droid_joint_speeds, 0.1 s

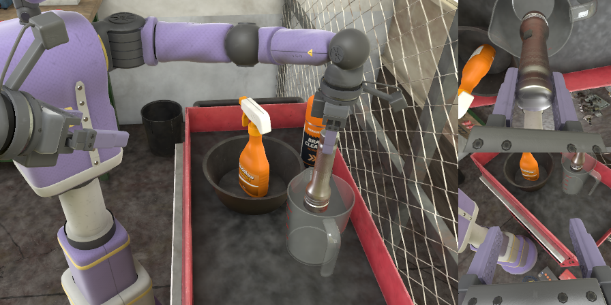R joints 93 37 -55 76 -46 93 -49, 355 -55 1424, -22 82 -53, 97 26 0, 68. L joints 89 48 -66 52 -104 108 34, 420 342 1251, -2 -2 -100, 54 -84 1, 32. Torso joints 587. Camera 761 -198 1699, -60 52 -61, 66 76 0

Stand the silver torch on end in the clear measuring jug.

[0.00, 0.00, 0.00, 0.00, 0.00, 0.00, 0.00, 0.00, -0.58, 0.14, -0.02, 0.28, 0.02, -0.57, 0.13, 0.64, 0.000]
